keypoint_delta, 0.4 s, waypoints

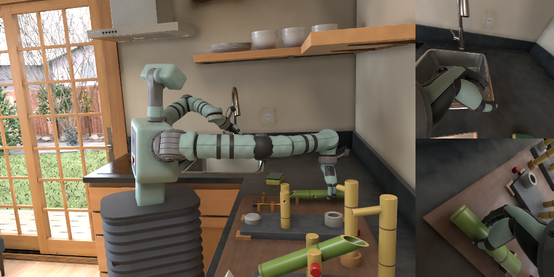R 437 492 1335, 4 91 41, -16 41 -90, 33, tips 13 16 104, 18 61 105, 4 62 105. L 162 338 1804, 77 62 -16, 1 -26 -97, 38, tips 13 -14 105, 18 -65 105, 4 -64 105. Base. Camera 538, -1 18 98, 100 6 0

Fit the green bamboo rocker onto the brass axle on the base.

R500464499498506489502494515t501512498i500491498m500495499 L499499499501501507500499498t500501500i500500500m500500500 B500500500
